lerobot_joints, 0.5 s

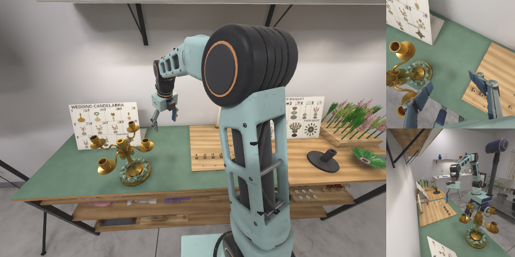R joints -17 22 10 88 0 58 -18, 537 252 268, 17 15 -97, 69 -72 1, 104. Torso joints 390. Base. Camera 5 131 676, 76 -3 -64, -4 -100 0
{"j1.pos": -17.4, "j2.pos": 22.0, "j3.pos": 9.5, "j4.pos": 87.9, "j5.pos": 0.1, "j6.pos": 57.9, "j7.pos": -18.0, "grip.pos": 75, "t1.pos": 389.9, "forward.pos": 0.0, "left.pos": 0.0, "turn_left.pos": 0.0}

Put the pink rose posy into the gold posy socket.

{"j1.pos": -5.1, "j2.pos": 22.4, "j3.pos": 7.4, "j4.pos": 91.5, "j5.pos": 4.2, "j6.pos": 54.2, "j7.pos": -31.4, "grip.pos": 75, "t1.pos": 389.9, "forward.pos": 0.0, "left.pos": 0.0, "turn_left.pos": 0.0}
